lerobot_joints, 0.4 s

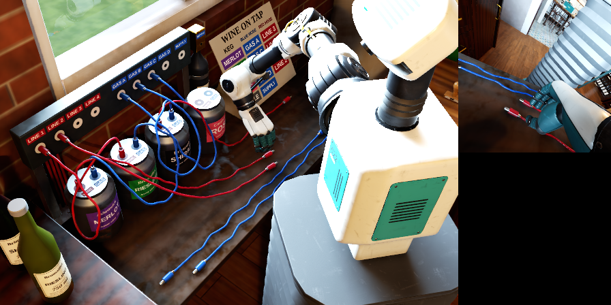R joints -51 74 62 -65 77 15, 47 -550 85, -8 -4 -100, -48 88 0, 22, tips 15 28 124, 21 65 125, 4 66 125, -12 66 121, -28 68 110. Torso joints 452. Base. Camera 357 524 1187, -13 -68 -72, -98 18 1
{"j1.pos": -50.9, "j2.pos": 73.7, "j3.pos": 61.6, "j4.pos": -64.8, "j5.pos": 76.9, "j6.pos": 14.9, "grip.pos": 23, "thumb_x.pos": 15.2, "thumb_y.pos": 28.3, "thumb_z.pos": 124.4, "index_x.pos": 21.4, "index_y.pos": 65.2, "index_z.pos": 125.2, "middle_x.pos": 4.1, "middle_y.pos": 65.8, "middle_z.pos": 125.2, "ring_x.pos": -12.1, "ring_y.pos": 65.6, "ring_z.pos": 121.3, "little_x.pos": -27.8, "little_y.pos": 67.7, "little_z.pos": 109.5, "t1.pos": 451.8, "forward.pos": 0.0, "left.pos": 0.0, "turn_left.pos": 0.0}

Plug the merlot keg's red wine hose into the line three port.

{"j1.pos": -39.9, "j2.pos": 65.6, "j3.pos": 54.3, "j4.pos": -77.3, "j5.pos": 82.0, "j6.pos": 12.8, "grip.pos": 23, "thumb_x.pos": 15.0, "thumb_y.pos": 27.9, "thumb_z.pos": 124.5, "index_x.pos": 21.4, "index_y.pos": 65.0, "index_z.pos": 125.1, "middle_x.pos": 3.9, "middle_y.pos": 65.9, "middle_z.pos": 125.4, "ring_x.pos": -12.3, "ring_y.pos": 66.2, "ring_z.pos": 121.3, "little_x.pos": -27.4, "little_y.pos": 67.2, "little_z.pos": 109.1, "t1.pos": 451.7, "forward.pos": 0.0, "left.pos": 0.0, "turn_left.pos": 0.0}
